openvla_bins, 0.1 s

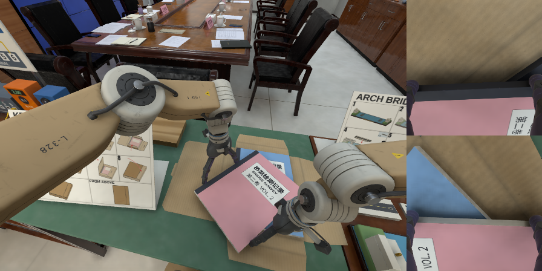R 194 257 489, -9 60 79, -81 41 -41, 126, tips 0 -75 146, 0 74 146. L 64 124 613, 11 79 60, 81 -42 41, 126, tips 0 74 147, 0 -75 146. Base. Head 13 46. Camera 566, 0 -69 -72

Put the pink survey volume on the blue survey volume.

129 128 129 129 127 126 255 128 128 128 128 128 128 128 128 128 128 127 126 255 128 128 128 128 128 128 128 128 128 128 128
